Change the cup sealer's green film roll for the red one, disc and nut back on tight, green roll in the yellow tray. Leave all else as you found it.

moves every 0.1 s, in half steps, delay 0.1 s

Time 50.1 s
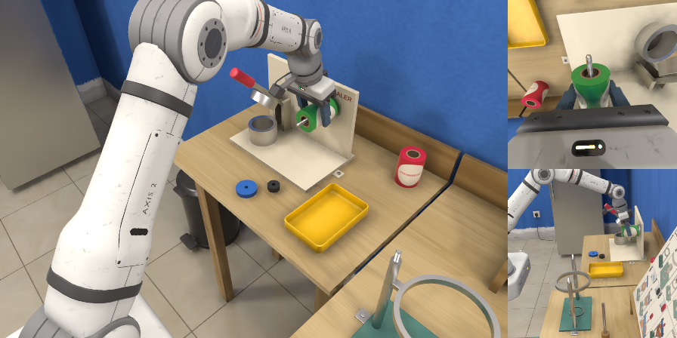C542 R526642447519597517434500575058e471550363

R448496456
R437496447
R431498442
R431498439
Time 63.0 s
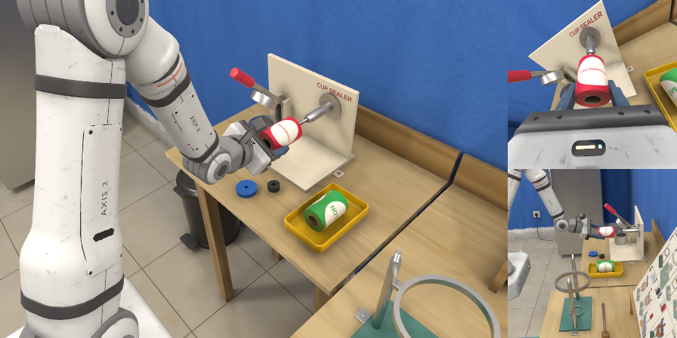C542 R502640428557538573559543432057e454534348

hold
R510498507
R521498516
R535498527
R541498532
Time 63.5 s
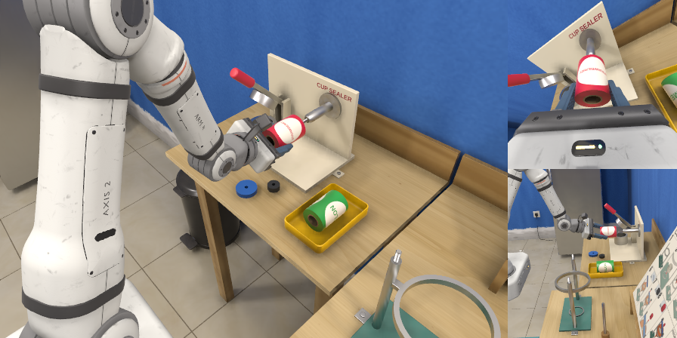C542 R506640431557538573559543432057e456535350

R540498530
R532498527
R536500532
R547498541501500498500
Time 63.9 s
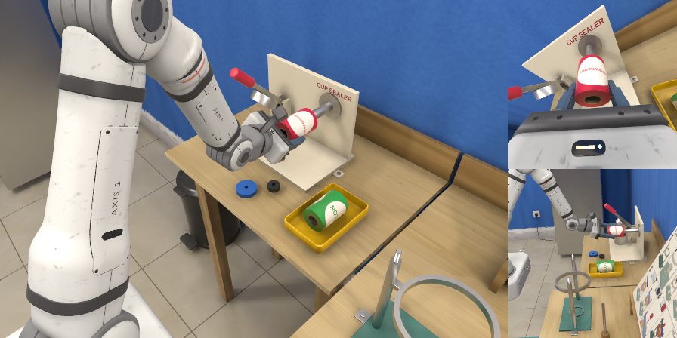C542 R513640436556539573559543432057e459537352

R554500544
R553498543
R540498533
R529498522
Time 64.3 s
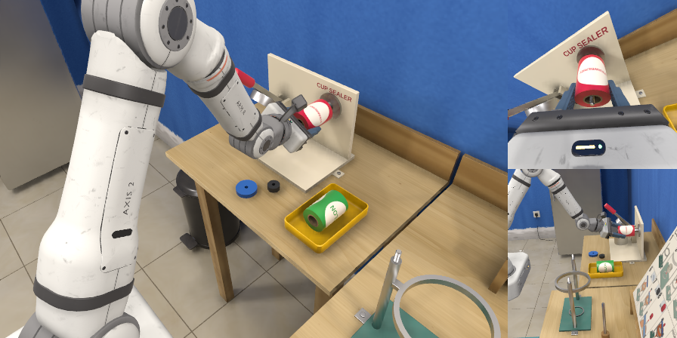C542 R523640446556538574560543432057e464541356

R516498512
R511498506
R506498502
hold
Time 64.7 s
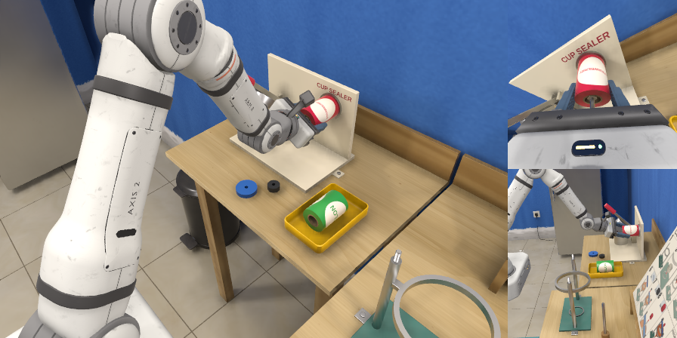C542 R526640448556538573560543432057e466543358

hold
R500500500
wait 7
R500500500500500500510
hold
hold
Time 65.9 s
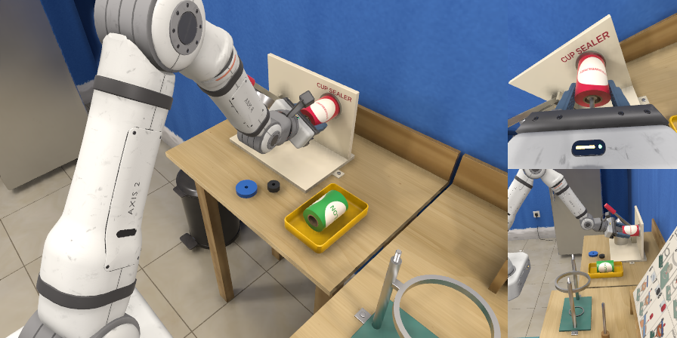C542 R526641448557538573559543432060e466544358

hold
R498498496500500500507
R493492490
R483486477500500503500
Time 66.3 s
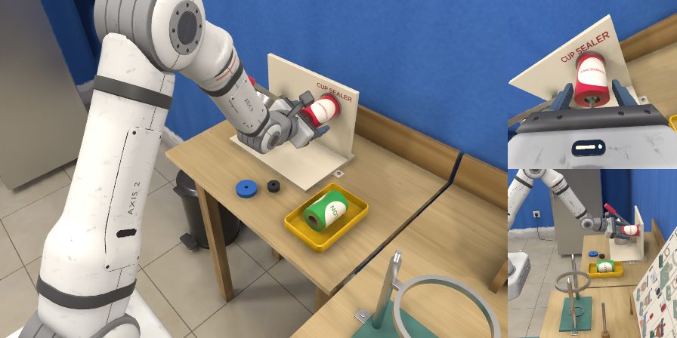C542 R526640448557538573559543432074e466543358

R466478459503502510500
R453476446506506522500
R449486451513516545500
R451500465519524567506
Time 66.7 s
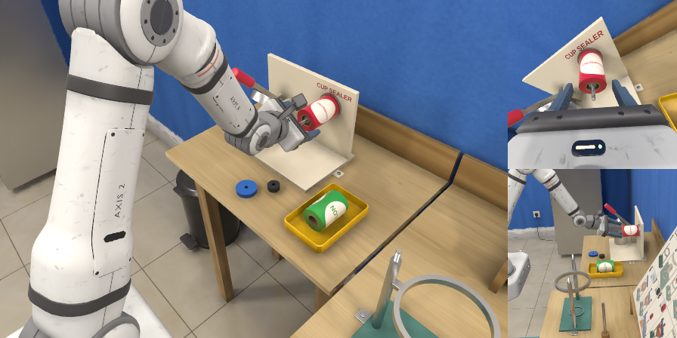C542 R518636439554542573552551432074e462538351

R455510476521532579500
R459514478519538580500
R459516481516542578500
R459518484515546577500
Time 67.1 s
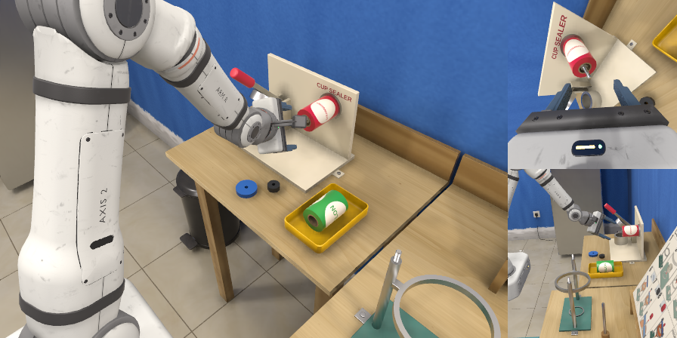C542 R509639434544559568499576435080e457532343

R460520487510548573500
R460520487507550570500
R463522486502554570500
R464524485499556564500
